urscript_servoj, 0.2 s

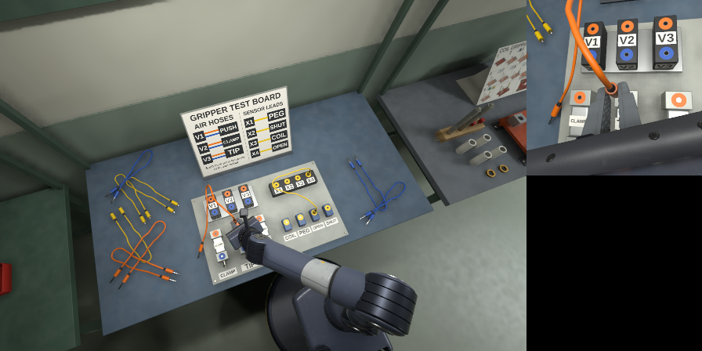R joints -43 20 100 -36 29 54, 466 293 154, 60 17 -78, 27 -96 0, 12. Torso joints 438. Base. Camera 249 301 1086, 35 -16 -92, -34 -94 3
servoj([-0.7528, 0.3538, 1.7488, -0.6270, 0.5081, 0.9507])
rq_move(227)
set_torso([0.438])
set_base([0.000, 0.000, 0.0000])

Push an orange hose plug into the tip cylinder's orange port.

servoj([-0.7488, 0.3994, 1.7919, -0.7350, 0.4397, 1.0686])
rq_move(254)
set_base([0.000, 0.000, -0.0001])
